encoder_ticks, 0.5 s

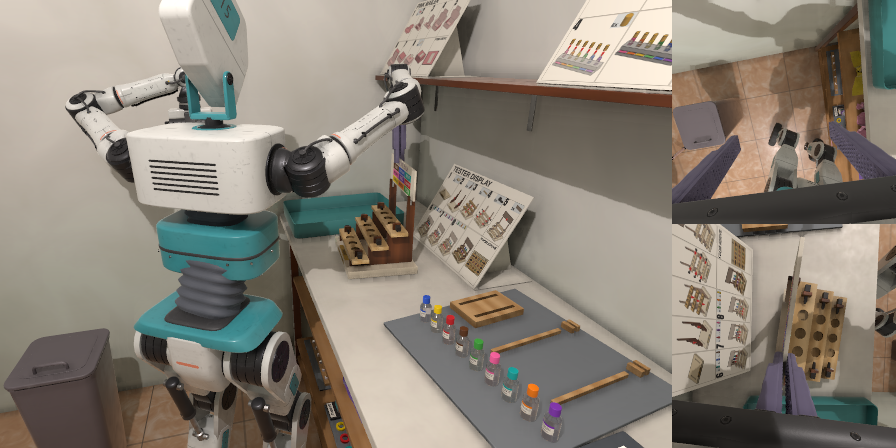R joints 121 37 -114 56 -69 110 -10, 523 -367 1119, -16 -7 -98, -43 90 0, 5. L joints 128 61 -97 116 -61 105 -91, 351 266 1116, 0 0 -100, 51 -86 0, 128. Torso joints 360. Base. Camera -793 -574 1407, 89 28 -36, 30 -95 -1
3429,2466,749,2686,1265,3301,1936,5,3503,2738,949,3371,1351,3244,1012,128,360,0,0,2048

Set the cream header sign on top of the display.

3426,2477,735,2713,1268,3278,1946,0,3503,2737,950,3370,1352,3245,1012,128,360,0,0,2048
